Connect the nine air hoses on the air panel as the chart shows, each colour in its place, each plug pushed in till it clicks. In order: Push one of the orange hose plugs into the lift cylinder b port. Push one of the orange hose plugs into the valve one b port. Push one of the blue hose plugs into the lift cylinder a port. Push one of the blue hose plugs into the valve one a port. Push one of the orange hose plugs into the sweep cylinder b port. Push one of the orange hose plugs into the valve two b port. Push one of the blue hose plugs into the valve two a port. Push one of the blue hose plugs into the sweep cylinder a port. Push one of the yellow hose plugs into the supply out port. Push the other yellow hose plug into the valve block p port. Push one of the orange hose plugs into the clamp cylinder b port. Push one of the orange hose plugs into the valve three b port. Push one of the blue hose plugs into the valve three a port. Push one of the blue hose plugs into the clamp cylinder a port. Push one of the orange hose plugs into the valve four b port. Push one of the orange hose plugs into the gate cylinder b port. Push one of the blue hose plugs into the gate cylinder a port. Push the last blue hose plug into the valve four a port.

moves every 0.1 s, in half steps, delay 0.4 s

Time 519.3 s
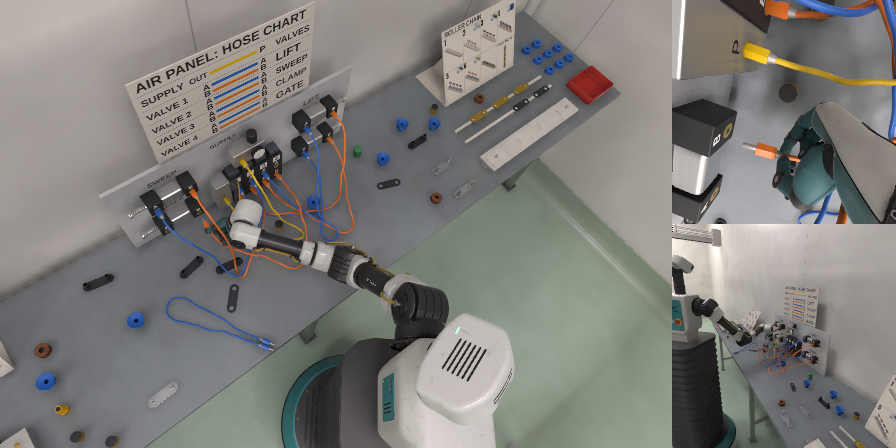C564 R438842397413546483540587531000t516536607i519553608m506545562r490543556l478542551e542800358

R492498509
R492496509
R495496506
R496496505
R500496503
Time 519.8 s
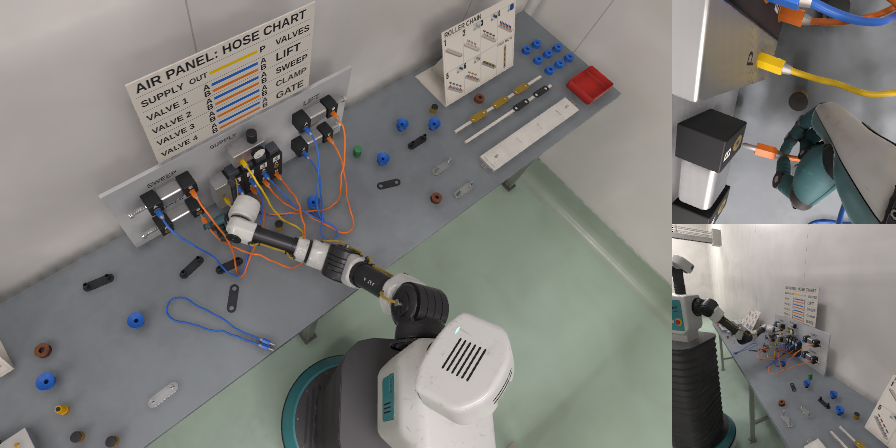C564 R436843401413546483540587530000t516536607i519553608m506545562r490543556l478542551e538798358

Rt502508496i502493496
R500494500t502510495i502491495
Rt502511495i502490494
Rt502512494i500489493
Rt502513493i500488492
